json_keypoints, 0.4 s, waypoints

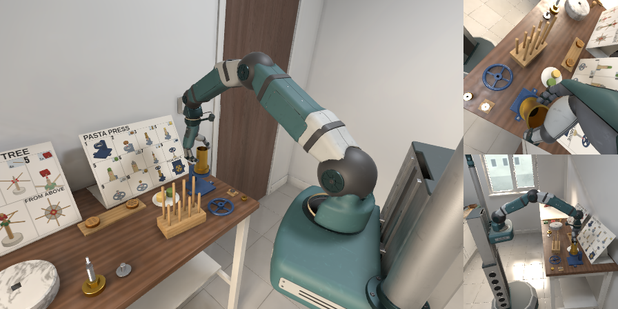R 607 -270 1045, -24 -55 -80, 31 74 -60, 59, tips 16 10 124, 24 82 125, 6 85 125. Base. Camera 78 519 1528, 39 -80 -45, -88 -47 8
{"arm": {"points": [635.7, -203.5, 1140.7, 594.7, -298.7, 1068.5, 618.8, -240.7, 1021.2], "thumb": [15.5, 9.8, 124.4], "index": [23.9, 82.2, 125.3], "middle": [6.5, 84.6, 125.1]}, "base": [0.0, 0.0, 0.000]}

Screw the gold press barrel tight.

{"arm": {"points": [679.0, -256.4, 1138.7, 583.8, -279.2, 1062.2, 633.5, -267.2, 1023.6], "thumb": [16.0, 28.2, 122.5], "index": [22.9, 72.6, 124.5], "middle": [6.4, 72.1, 123.3]}, "base": [0.7, 0.0, 0.000]}
